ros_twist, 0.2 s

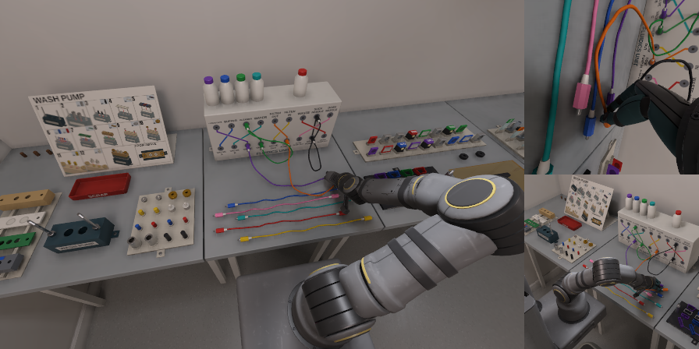R 461 -224 20, 36 -59 -72, 81 58 -7, 0, tips 12 31 106, 14 45 106, 6 37 55. Base. Head -10 51. Camera 15 144 675, 62 -11 -78, -17 -98 0

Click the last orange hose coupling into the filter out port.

twist: {linear: {x: -0.081, y: 0.048, z: 0.093}, angular: {x: 0.08, y: 0.14, z: -0.27}}
gripper: {position: 0.000}
thumb: {thumb_x: 0.000, thumb_y: -0.007, thumb_z: 0.001}
index: {index_x: 0.002, index_y: 0.010, index_z: 0.002}
middle: {middle_x: 0.000, middle_y: 0.000, middle_z: 0.006}
cmd_vel: {linear: {x: 0.000, y: 0.000}, angular: {z: 0.00}}
head: {pan: 0.00, tilt: 0.00}
